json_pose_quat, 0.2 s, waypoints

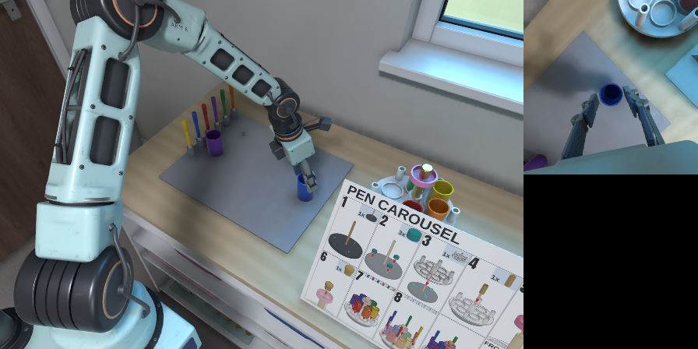R 575 -30 87, 22 -13 -97, -49 -87 1, 57. Base. Camera -7 -331 822, 53 40 -74, 57 -82 -4
{"arm": {"position": [0.575, -0.030, 0.087], "rotation": [0.037, 0.959, -0.252, 0.126], "gripper": 0.057}, "base": [0.000, 0.000, 0.000]}

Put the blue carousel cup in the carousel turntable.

{"arm": {"position": [0.574, -0.030, 0.082], "rotation": [0.036, 0.958, -0.253, 0.129], "gripper": 0.043}}
